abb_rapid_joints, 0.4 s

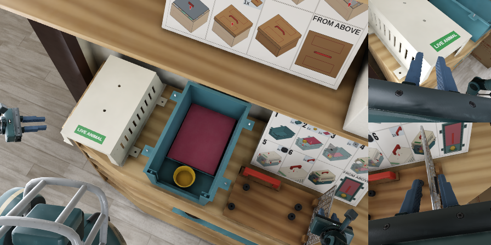R joints -36 80 47 85 -90 61 -15, 457 -619 1067, 64 0 -77, 2 -100 2, 30. L joints -7 36 48 114 -82 96 -48, 367 394 1061, 58 -67 -46, -76 -65 0, 24. Torso joints 444. Base. Camera 85 -285 2248, 38 17 -91, 40 -92 0
T_ROB_R: MoveAbsJ [-36.2,80.3,47.1,85.1,-89.9,60.8,-15.3], vmax, fine, tool0;
T_ROB_R: g_MoveTo 30.0;
T_ROB_L: MoveAbsJ [-7.4,36.2,47.9,113.6,-82.0,95.7,-47.8], vmax, fine, tool0;
T_ROB_L: g_MoveTo 23.8;
Set_torso [443.8];
Set_base [0.0,0.0,0.0];

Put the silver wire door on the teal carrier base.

T_ROB_R: g_MoveTo 0.0;
Set_base [-0.2,0.2,0.0];
